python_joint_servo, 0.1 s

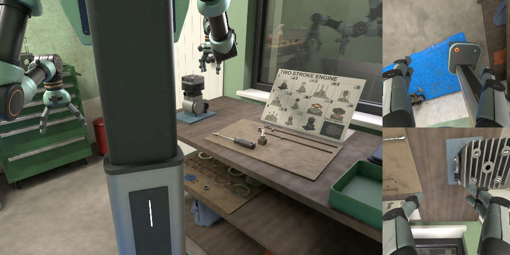R joints 36 25 75 22 -112 -35, 583 -441 276, -1 1 -100, 88 47 0, 83, tips 0 -53 146, 12 47 146, -12 48 146. L joints -29 17 132 17 -101 102, 276 256 166, -1 -1 -100, 0 -100 1, 126, tips 0 75 145, 12 -74 147, -12 -74 147. Torso joints 873. Base. Camera -727 12 540, 89 -23 -40, -26 -97 -2
right.servo_j([0.633, 0.442, 1.309, 0.377, -1.955, -0.608])
right.gripper.move(0.083)
right.move_thumb(0.000, -0.053, 0.146)
right.move_index(0.012, 0.047, 0.146)
right.move_middle(-0.012, 0.048, 0.146)
left.servo_j([-0.504, 0.304, 2.305, 0.291, -1.759, 1.781])
left.gripper.move(0.126)
left.move_thumb(0.000, 0.075, 0.145)
left.move_index(0.012, -0.074, 0.147)
left.move_middle(-0.012, -0.074, 0.147)
torso.move(0.873)
base.move(0.000, 0.000, 0.000)

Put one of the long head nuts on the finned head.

right.servo_j([0.510, 0.598, 1.383, 0.543, -1.907, -0.601])
right.gripper.move(0.066)
right.move_thumb(0.000, -0.046, 0.146)
right.move_index(0.012, 0.035, 0.134)
right.move_middle(-0.012, 0.036, 0.135)
left.servo_j([-0.503, 0.310, 2.303, 0.296, -1.756, 1.784])
